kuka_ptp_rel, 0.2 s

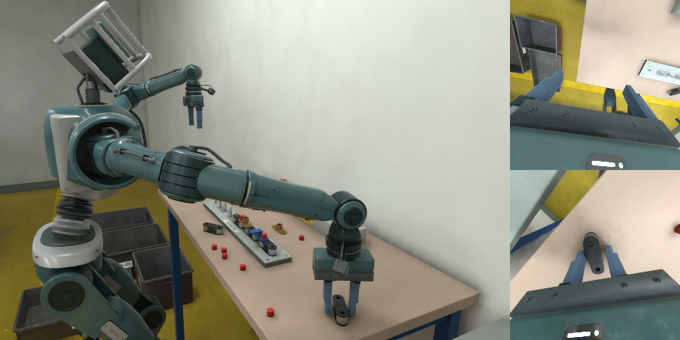R joints 97 74 -116 61 -78 74 -77, 430 -614 867, 1 0 -100, -88 47 0, 37. L joints 128 64 -104 96 109 -108 32, 421 365 1130, 0 0 -100, 0 -100 0, 110. Torso joints 372. Base. Camera 3 -1126 1316, 41 88 -25, 91 -42 0

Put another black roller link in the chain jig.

R: PTP_REL {A1 -0.05, A2 -0.01, A3 0.01, A4 -0.03, A5 0.04, A6 -0.02, A7 -0.01}
R: GRIP(0.5)
